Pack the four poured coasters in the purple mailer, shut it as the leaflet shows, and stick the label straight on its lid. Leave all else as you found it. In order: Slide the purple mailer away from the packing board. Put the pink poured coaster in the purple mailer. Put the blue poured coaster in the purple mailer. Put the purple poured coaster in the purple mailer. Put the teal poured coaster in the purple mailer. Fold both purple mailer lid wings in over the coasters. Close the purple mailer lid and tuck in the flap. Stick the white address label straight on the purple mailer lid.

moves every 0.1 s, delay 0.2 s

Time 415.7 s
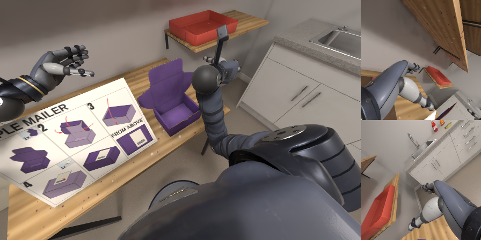C556 R537571367493529595599516503096t515488623i521606624m504606625r487607622l472604602e541627305 L423558346586515549546518413096t515512623i521394624m504394625r487393622l472396602e363555228 E472556

hold
R499499503502501500500 L496495497500499497500
R498498507505502499500 L490488492499498493500
R495496512510503498500 L482479486498497486500
R493494517515504497500 L474470481498496479500
R493494520518505495500 L472468479497496475500
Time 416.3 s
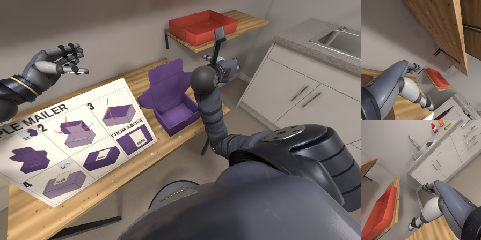C556 R536569370496521598599515501096t515488623i521606624m504606625r487607622l472604602e542628304 L419552343586506551551511414096t515512623i521394624m504394625r487393622l472396602e363555223 E472556

R493494522519504494500 L474469480496496474500
R493494522519502492500 L479473483496495473500
R494495521519500490500 L483477486496495473500
R495495519518498489500e530495503 L487482489496495473500
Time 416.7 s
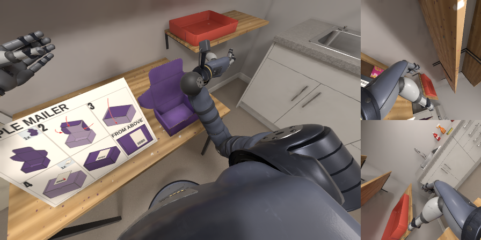C556 R533565380502494600600505498096t515488623i521606624m504606625r487607622l472604602e549628303 L407538335578477558556485418096t515512623i521394624m504394625r487393622l472396602e362554211 E472556

R496496517516496488500e533493504 L490486490496495474500
R498497515515494486500 L493490492496495474500
R498497513513492485500 L496492494496495473500
R498498512511490485500 L498494496496495473500
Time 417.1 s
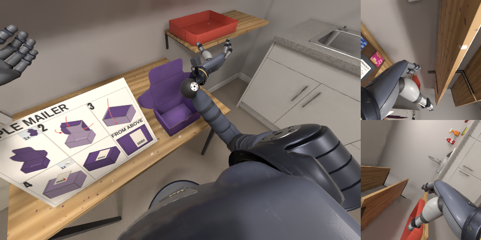C556 R530562388491467594598483504096t515488623i521606624m504606625r487607622l472604602e563625304 L401530330555450567548454425096t515512623i521394624m504394625r487393622l472396602e363551206 E472556

R499499511510489485500 L500497497496495474500
R499499509509488485500 L502498498497494474500
R499499508507487485500 L503499499498494473500
R498500508506486486500 L503500500499495473500
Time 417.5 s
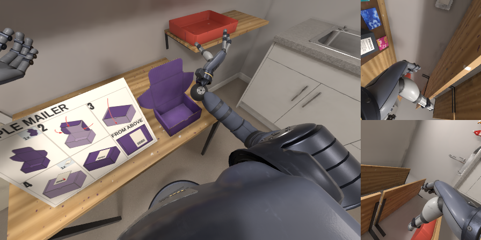C556 R528561392466459585590459516096t515488623i521606624m504606625r487607622l472604602e580619304 L399528329526437573531434432096t515512623i521394624m504394625r487393622l472396602e363550207 E472556

R497501509506485486500e536470504 L503500500500494473500
R496501509505485485500 L503499500501494473500
R496502510505485485500 L503499500502495473500
R494503510505485486500 L503499499502495473500
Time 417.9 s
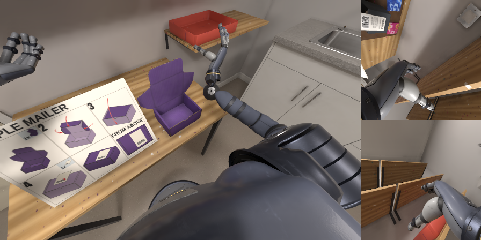C556 R526562396440463570573439530096t515488623i521606624m504606625r487607622l472604602e595606305 L399528329492433574507425434096t515512623i521394624m504394625r487393622l472396602e362551214 E472556

R491503511504485486500 L502499499503494473500
R489505512503485485500 L502498500504494473500e502498523
R488507512503486484500 L502498500504495473500
R488509512502487483500 L502498499504495474500
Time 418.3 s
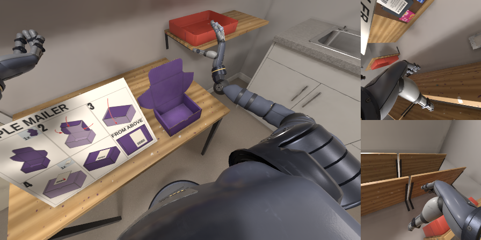C556 R521564400421473554553425540096t515488623i521606624m504606625r487607622l472604602e602594310 L399528329463439570485429431096t515512623i521394624m504394625r487393622l472396602e363551223 E472556

R487510511501488482500 L501499498504494474500
R487513510500490481500 L500498498505494473500
R487515509499491481500 L499498499505494473500
R488517507498493480500 L499498498505493474500
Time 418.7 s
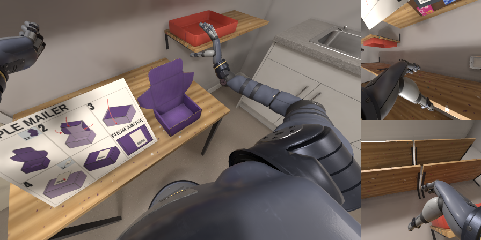C556 R515571404407499537519413546096t515488623i521606624m504606625r487607622l472604602e602585316 L398528328433459561463447424096t515512623i521394624m504394625r487393622l472396602e364552232 E472556

R489519505497495479500 L499498497505493474500
R491521503496497479500 L499498497505493474500e506497517
R493522502495499479500 L498499496505493474500
R495522501494502480500 L498499496505492474500
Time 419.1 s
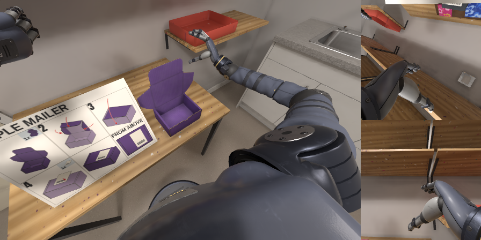C556 R510580406408526530492414550096t515488623i521606624m504606625r487607622l472604602e603578319 L397529326417482552455466417096t515512623i521394624m504394625r487393622l472396602e366552240 E472556

R498521500493506481500 L497500496505491474500e504495511
R500519499493509482500 L497500495505491475500e503494508
R502517498493511484500 L496500494506491475500e503498507
R503515497493513486500 L495502494506491475500
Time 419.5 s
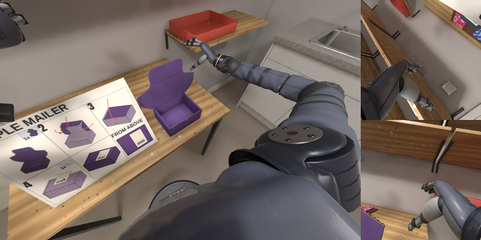C556 R510591407422554532472425560096t515488623i521606624m504606625r487607622l472604602e605572319 L396530324410513541458490410096t515512623i521394624m504394625r487393622l472396602e368550244 E472556

R505515497492514487500 L495503495506491476500
R508512497493516489500e500520492 L495504495506491476500
R510509497494518491500 L495505494506491475500
R512508495495520493500 L494506493506490475500
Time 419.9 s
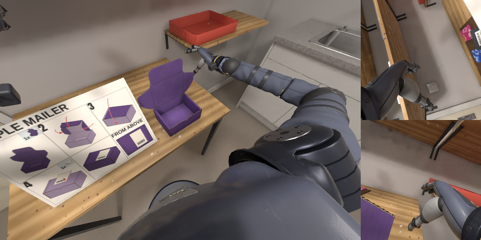C556 R513597406442572539473438574096t515488623i521606624m504606625r487607622l472604602e606578315 L394532321416544531472513405096t515512623i521394624m504394625r487393622l472396602e369552247 E472556

R512507493496521494500 L494507493506490475500
R512507490497521496500 L494509493506490475500e497506493
R511506488499521497500 L494510493506490476500e493500485
R511506484501521498500 L493511492506490476500e491498479
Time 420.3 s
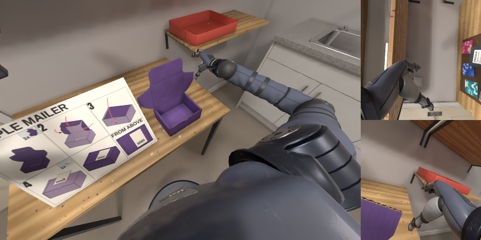C556 R519601403462579549493445583096t515488623i521606624m504606625r487607622l472604602e605586312 L392536318434571525494528404096t515512623i521394624m504394625r487393622l472396602e369555247 E472556

R511506481502521499500 L493513491506490475500e493504480
R511507478503521500500 L493515491505489475500e494505481
R510507475505521501500 L493517491504489475500e494504478
R509508472506520501500 L493519489502488475500
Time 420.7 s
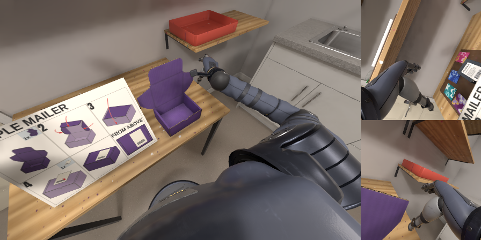C556 R525603396481577561519442579096t515488623i521606624m504606625r487607622l472604602e600597309 L390543314461589523521533408096t515512623i521394624m504394625r487393622l472396602e366556238 E472556

R508507471507519502500 L492520488501487476500
R506506474507516502500 L493519490501489480500
R504506479506512502500 L495515492500491485500
R502504487504507501500 L498509495499494491500
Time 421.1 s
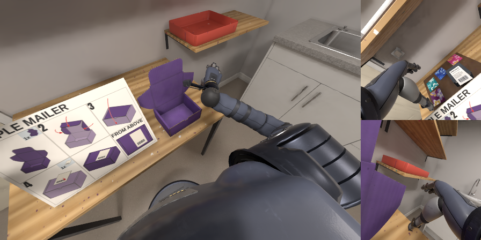C556 R530605384498570571542436564096t515488623i521606624m504606625r487607622l472604602e593609303 L388552310490597521548523415096t515512623i521394624m504394625r487393622l472396602e364561230 E472556

R500502495 L499504498
hold
L500500500500500500500
hold
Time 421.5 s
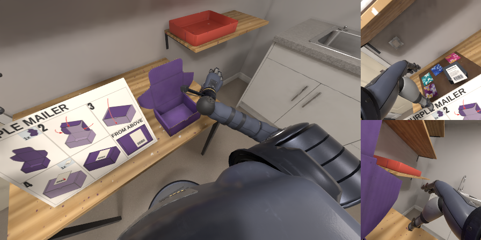C556 R531606381501567574547434559096t515488623i521606624m504606625r487607622l472604602e591612301 L388554308497598520554519418096t515512623i521394624m504394625r487393622l472396602e364562228 E472556

hold
hold
R500501500e501497502
Re501496502
Re500496500 Le500498497
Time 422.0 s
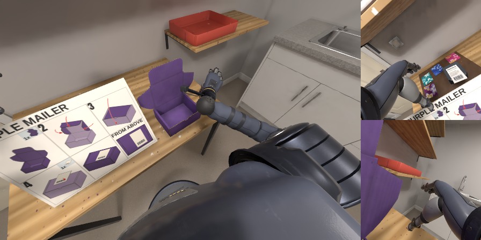C556 R531606381501567574546434559096t515488623i521606624m504606625r487607622l472604602e592612302 L388555308497598520554518418096t515512623i521394624m504394625r487393622l472396602e364562228 E472556

Re500495498 Le500497496
Re500494497 L500501500e500496495
Re500492496 Le500495495
R500501500e500491496 Le500495494
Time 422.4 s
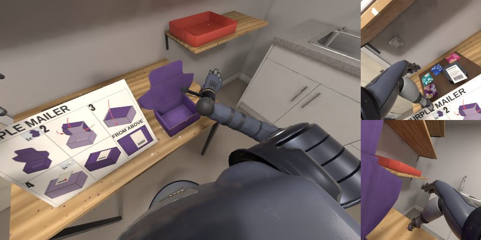C556 R531609381501567574546434559096t515488623i521606624m504606625r487607622l472604602e592613301 L388557308497598520554518418096t515512623i521394624m504394625r487393622l472396602e364564227 E472556

Re500490496 Le500494493
Re500489495 Le500493493
Re500487495 Le500491492
Re500486495 Le500490491
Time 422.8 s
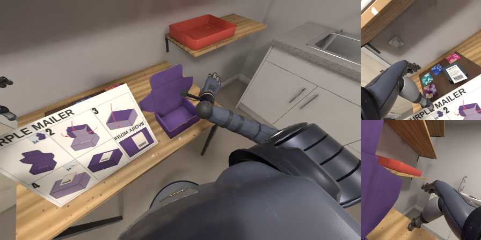C556 R531614381501567574546434559096t515488623i521606624m504606625r487607622l472604602e592613299 L388562308497598520554518418096t515512623i521394624m504394625r487393622l472396602e364566224 E472556

Re499486495 Le500490491
Re499485494 Le501490491
Re498484494 Le501488490
Re498484495 Le501487489
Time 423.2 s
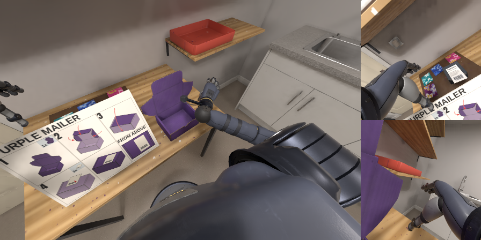C556 R531622381502567574546434559096t515488623i521606624m504606625r487607622l472604602e592614297 L387570308497598520554518418096t515512623i521394624m504394625r487393622l472396602e364569220 E472556

Re498484495 Le501487490
Re498484495 Le501487491
Re497484495 Le501487491
Re497484496 Le501486491
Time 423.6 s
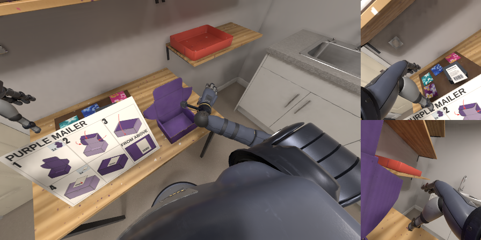C556 R531631381502567574546434559096t515488623i521606624m504606625r487607622l472604602e591616294 L388579308497598520554519418096t515512623i521394624m504394625r487393622l472396602e364572216 E472556

Re496484496 Le501486491
Re496484496 Le502486492
Re496484496 Le502486492
Re495484496 Le502485492
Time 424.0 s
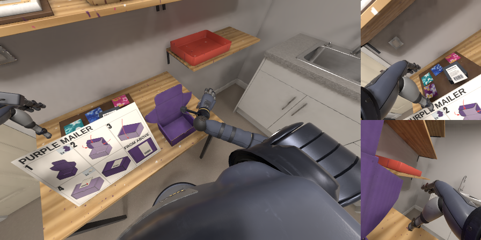C556 R531641381502567574546434559096t515488623i521606624m504606625r487607622l472604602e590619292 L388589308497598520554519418096t515512623i521394624m504394625r487393622l472396602e365576213 E472556

Re495484497 Le502485492
R500500500e495484497 Le502485493
Re494484497 Le502485494
Re494484498 Le502485494
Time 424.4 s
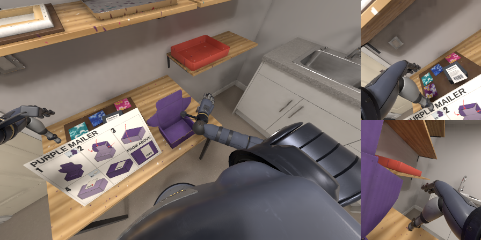C556 R531649381502567574546434559096t515488623i521606624m504606625r487607622l472604602e588620291 L388597308497598520554518418096t515512623i521394624m504394625r487393622l472396602e366578209 E472556

Re494484498 Le502485494
Re494484498 Le502485495
Re493484498 Le502485495
Re493484498 Le503486495
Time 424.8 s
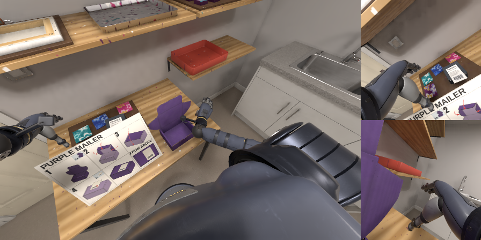C556 R531658381501567574546434559096t515488623i521606624m504606625r487607622l472604602e585622290 L388606308497598520554518418096t515512623i521394624m504394625r487393622l472396602e366580207 E472556

Re493484499 Le503486496
Re494486499 Le502487497
R500499500e495489499 Le502490497
Re496491500 L501499500e502492498
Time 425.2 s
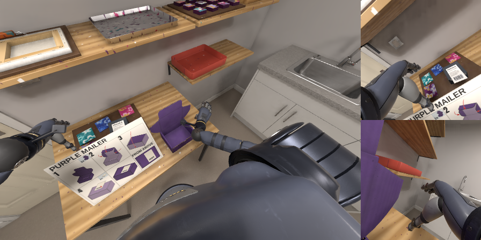C556 R531668381501567574546434559096t515488623i521606624m504606625r487607622l472604602e582625289 L387616308497598520554519418096t515512623i521394624m504394625r487393622l472396602e368583205 E472556

R500499500e496492500 Le501493498
R500499500e497493500 L500499500e501494499
Re497495500 Le501495499
hold
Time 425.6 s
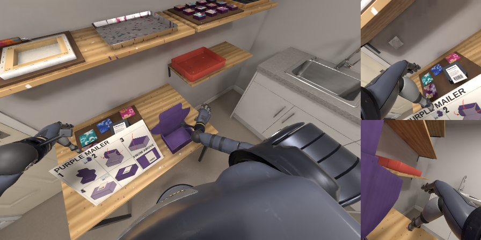C556 R531671381501567574546434559096t515488623i521606624m504606625r487607622l472604602e580625289 L388620308497598520554518418096t515512623i521394624m504394625r487393622l472396602e368584205 E472556

Re499497500 L500499500e500497499
hold
hold
hold
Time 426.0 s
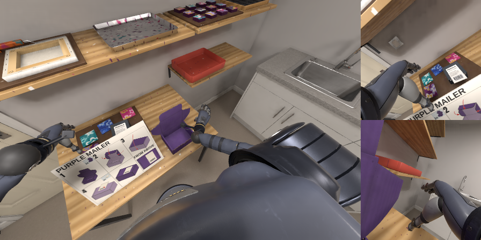C556 R531673381501567574546434559096t515488623i521606624m504606625r487607622l472604602e580625289 L388621308497598520554519418096t515512623i521394624m504394625r487393622l472396602e368585204 E472556

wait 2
Li501500500r500508501l500502501
Li502500500m501500500r500538496l502520507
Li502500500m502500500r502562471l505551498
Lr502552451l507561471
Lr503524452l505539452
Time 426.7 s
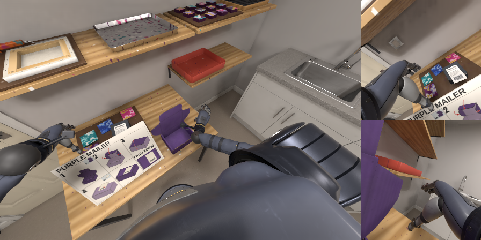C556 R531673381501567574546434559096t515488623i521606624m504606625r487607622l472604602e580625289 L388621308497598520554519418096t515512623i523395624m505394625r487421621l473410608e368584204 E472556

Ll502513463
Ll500499486
Ll501500498
R500499499 Lr500500499l501500498
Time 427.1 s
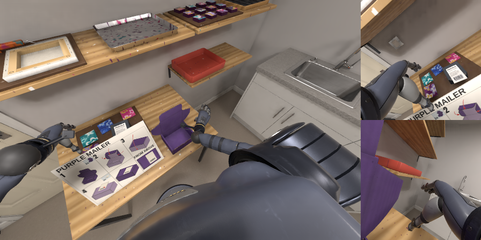C556 R531673381501567574546434559096t515488623i521606624m504606625r487607622l472604602e580625289 L388621308497598520554519418096t515512623i523394624m506394625r490460567l479462563e368584204 E472556

R501499498 B502500500
R501500496 B505500499
R503501494 L500500501500501500500l500500499 B507500498
R503501493 L500501503 B509500498
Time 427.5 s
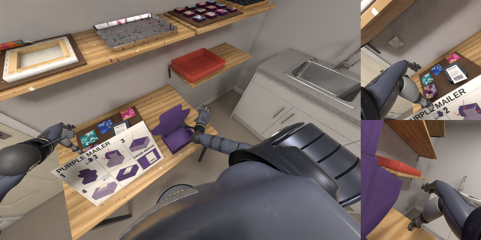C556 R531673380501567574546434559096t515488623i521606624m504606625r487607622l472604602e580625289 L387621308497598520554519418096t515512623i523394624m506394625r490460566l479462561e368585205 E472556

R504500492 L501500502l500499499 B511500497
R504500490 L501500501 B512500497
R504500489 L501500501 B513500497
R504500488500499500500 B515500497
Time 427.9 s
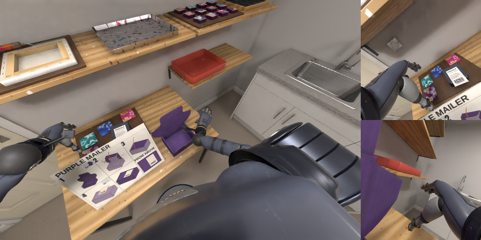C556 R533673376501567574546434559096t515488623i521606624m504606625r487607622l472604602e583625286 L388621309497598520553519417096t515512623i523394624m506394625r490460566l479461560e368585205 E472556

R504500487 B515500496
R504500488 B515500496
R504500488 B515500496
R504500488500499500500 B515500497
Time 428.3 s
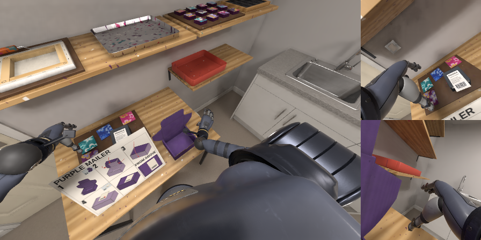C556 R535673370501568574546434560096t515488623i521606624m504606625r487607622l472604602e586624283 L388621309497598520553519417096t515512623i523394624m506394625r490460566l479461560e368585205 E472556

R503500489 B514500497
R502499491 B512500497
R502500491 B510500498
R502500492 L500499498 B509500498
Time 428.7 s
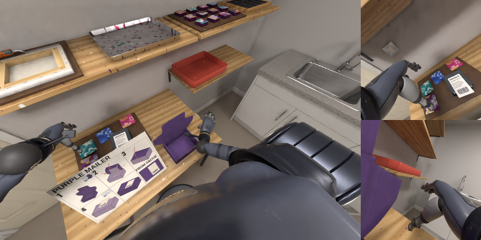C556 R536673365500568574545434560096t515488623i521606624m504606625r487607622l472604602e589623280 L388621309497598520553518417096t515512623i523394624m506394625r490460566l479461560e369585204 E472556

R501500494500499500500 B507500499
R501500497 L499500499 B505500499
R500500498 L499500499
R498499499
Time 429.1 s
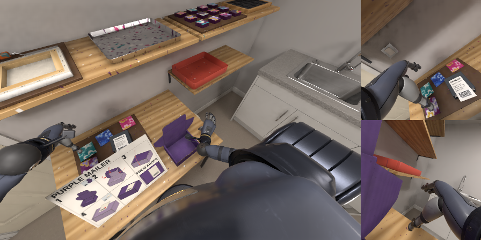C556 R536673363500568574545434561096t515488623i521606624m504606625r487607622l472604602e590622279 L388621309497598520553519417096t515512623i523394624m506394625r490460566l479461560e368585204 E472556

R497499499500499500500 B500500498
L501499500 B500500496
R498500501 L502500503 B500500494
R496501502500499500500 L503500504 B500500492
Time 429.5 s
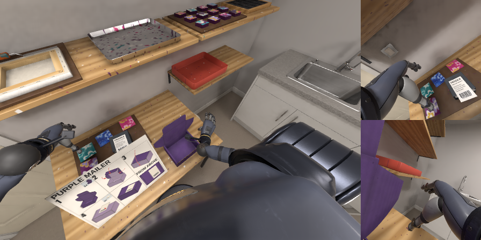C556 R535673363499568574544434561096t515488623i521606624m504606625r487607622l472604602e589623279 L388621309497598520553519417096t515512623i523394624m506394625r490460566l479461560e368585205 E472556

R494501502 L503500504500501500500 B500500490
R493500501500499500500 L503500504 B500500488
R491499501500498500500e497500505 L502500503500501500500 B500500487
R490500502500497500500 L502500502 B500500486
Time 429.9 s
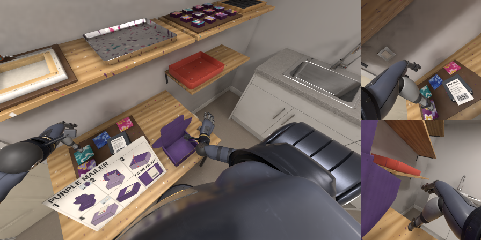C556 R533673363498568574543434562096t515488623i521606624m504606625r487607622l472604602e588623279 L389621310497598520553519417096t515512623i523394624m506394625r490460566l479461560e369586206 E472556

R488500503500497500500 L503500502500501500500 B500500484
R486500502500497500500 L503500503 B500500482
R485500503500497500500 L502500503 B500500481
R484500503500497500500 L502500502500501500500 B500500480
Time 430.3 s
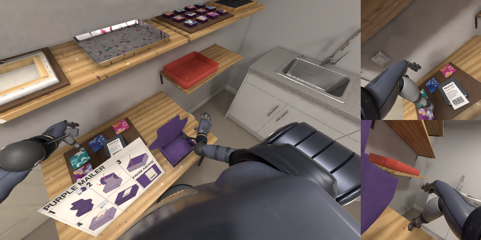C556 R527673364495568574540434563096t515488623i521606624m504606625r487607622l472604602e586624282 L390621311498598520552519416096t515512623i523394624m506394625r490460566l479461560e369587208 E472556

R483500502500496500500 L502500502 B500500480
R481499502500496500500 L501500502 B500500479
R480499502500496500500 L501500502 B500500478
R479500502500496501500 B500500477
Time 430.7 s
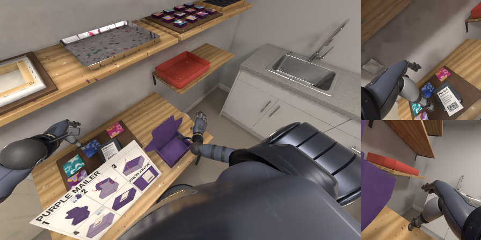C556 R520673366491568573537434565096t515488623i521606624m504606625r487607622l472604602e582626283 L391621312498598520551519416096t515512623i523394624m506394625r490460566l479461560e369587209 E472556

R479500502500495501500 L501499501 B500500476
R479500501500495500500 L501499501500501500500 B500500476
R478500501500495500500 L502500501 B500500476
R477500500500495500500e489503507 B500500476
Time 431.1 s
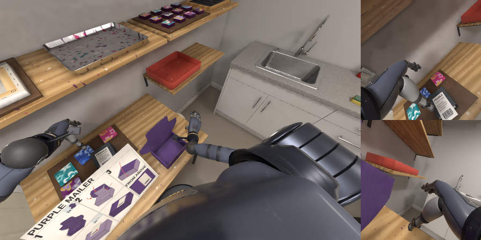C556 R510673366486567572533434568096t515488623i521606624m504606625r487607622l472604602e577628285 L391621313498598520550519416096t515512623i523394624m506394625r490460566l479461560e369587209 E472556

R477500500500495500500 L500500500 B500500476
R477500500500495500500 B500500477
R477500499500495500500 B500500477
R478499499500496500500 L499500499 B500500478
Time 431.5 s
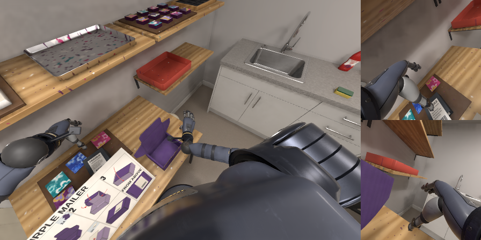C556 R500673367480567571527434570096t515488623i521606624m504606625r487607622l472604602e572629287 L391621313498598520550519415096t515512623i523394624m506394625r490460566l479461560e369588209 E472556

R478499498500496500500 B500500479
R478500498500495500500 L499500498500499500500 B500500480
R479501498500495500500 B500500480
R481500498500496500500 L499500499 B500500481
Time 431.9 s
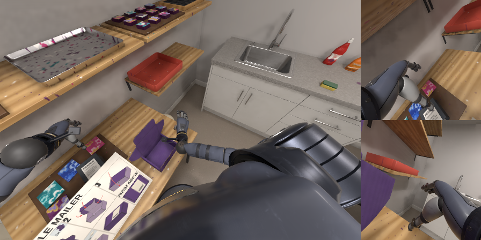C556 R489673366476567570522434572096t515488623i521606624m504606625r487607622l472604602e567631288 L391621313498598520551519416096t515512623i523394624m506394625r490460566l479461560e369587209 E472556

R482499498500496500500 L499500498 B500500483
R483500497500496500500 L498500497 B500500484
R483500497500497500500e492500505 L498499497500499500500 B500500486
R484499497500497500500 L498499497 B500500487
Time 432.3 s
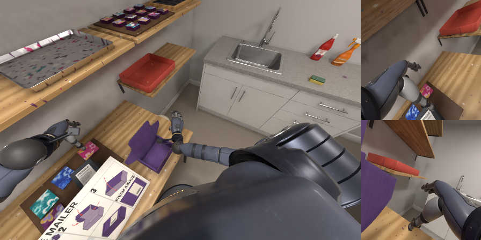C556 R481673365472567568518434573096t515488623i521606624m504606625r487607622l472604602e562632289 L390621312498598520551519416096t515512623i523394624m506394625r490460566l479461560e369587208 E472556

R486499498500497500500 L498500497 B500500489
R488500498500497500500 L498500497500499500500 B500500491
R490500498 L498500497 B500500493
R491500497499498501500 L498500497 B500500494
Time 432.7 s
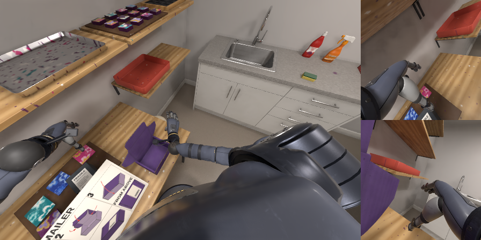C556 R475673364469567567515434574096t515488623i521606624m504606625r487607622l472604602e559632290 L389621310497598520552519417096t515512623i523394624m506394625r490460566l479461560e369586207 E472556

R493500498 L498500497500499500500 B500500496
R495500499500499500500 L498500497
R496500499 L498500497500499500500
R497500499500499500500 L498500497
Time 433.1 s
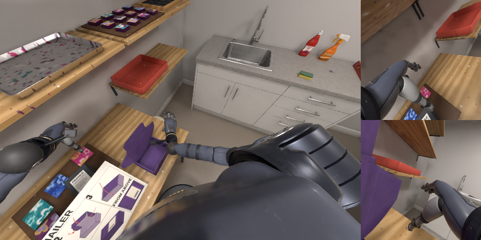C556 R471673363467568566513434574096t515488623i521606624m504606625r487607622l472604602e557632291 L388621309497598520553519417096t515512623i523394624m506394625r490460566l479461560e369586205 E472556

R497500499500499500500 L498500497
hold
hold
hold
